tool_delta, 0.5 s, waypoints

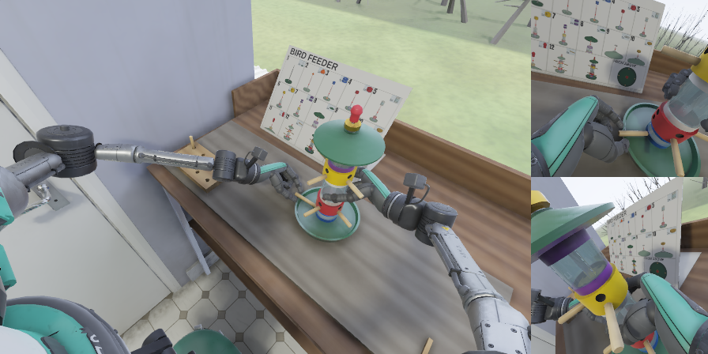R 147 464 386, -89 40 22, 24 0 97, 44, tips 16 15 125, 24 72 125, 7 76 124, -10 43 56, -22 42 50. L 79 551 435, 65 65 -39, -45 -7 -89, 11, tips 13 -28 124, 16 -64 125, 6 -44 75, -10 -40 66, -21 -39 60. Base. Camera 1538, -1 74 67, 100 1 0

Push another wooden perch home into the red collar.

R500500500500500501485t500519497i499492498m499491497r500499501l500500500 L500504497492478498501t502500500i499499500r500500499l500500500 B500500500
